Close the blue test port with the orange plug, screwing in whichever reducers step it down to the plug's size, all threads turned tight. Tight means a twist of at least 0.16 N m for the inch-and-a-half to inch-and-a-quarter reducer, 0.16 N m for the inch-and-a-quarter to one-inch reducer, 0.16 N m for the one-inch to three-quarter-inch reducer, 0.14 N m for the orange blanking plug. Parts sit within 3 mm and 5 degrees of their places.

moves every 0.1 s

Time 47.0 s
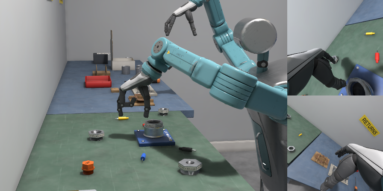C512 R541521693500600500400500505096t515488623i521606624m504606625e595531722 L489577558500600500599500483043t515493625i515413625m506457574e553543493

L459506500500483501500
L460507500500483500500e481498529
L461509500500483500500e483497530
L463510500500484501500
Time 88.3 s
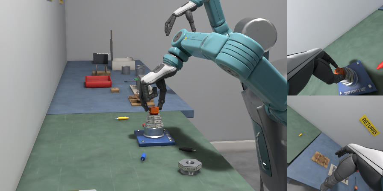C512 R541521693500600500400500505096t515488623i521606624m504606625e595531722 L507571557500600500591500541018t515477625i515434625m506455563e558526500

L494499482t500498499i500496500
L489500481t498498499i500495500m500500502
L482500487i500496500m500501506
L478501498t501494499i500497500m500502507
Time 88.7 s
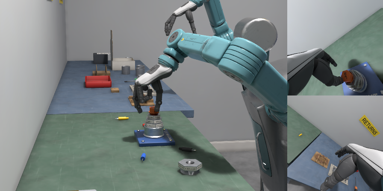C512 R541521692500600500400500505096t515488623i521606624m504606625e595531722 L501571551500600500591500541025t511483624i515428625m506456566e559528496

L480501508t503493499m500501507
L488500516t505494499m500500506
L498500520t507498500
L508501518t506502501
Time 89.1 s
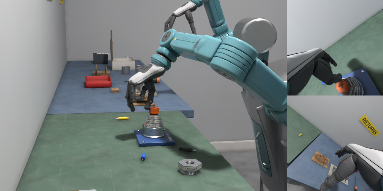C512 R541521693500600500400500505096t515488623i521606624m504606625e595531722 L498571557500600500591500541015t515472623i515427625m506457573e555528501

L516501513t505505501m500500501
L520501504t502508502
L520501495t499510502
L513501485t496510502
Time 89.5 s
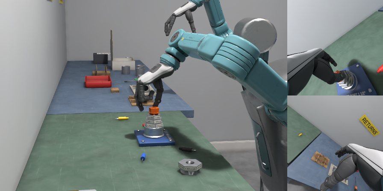C512 R541521693500600500400500505096t515488623i521606624m504606625e595531722 L505571558499600500591501541022t522479625i515427625m506457574e557527501

L504501480t493507501
L493501480t492502500
L485501485t492497499e503503494
L480501495t495492499
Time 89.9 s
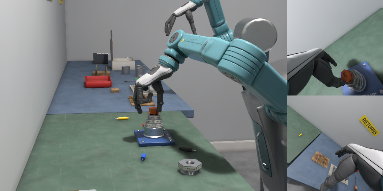C512 R541521693500600500400500505096t515488623i521606624m504606625e595531722 L502571551500600500591500541032t511489625i515427625m506457574e559529496

L480500504t499490499
L486500513t504489499
L494500520t507492500
L505501521t509497500
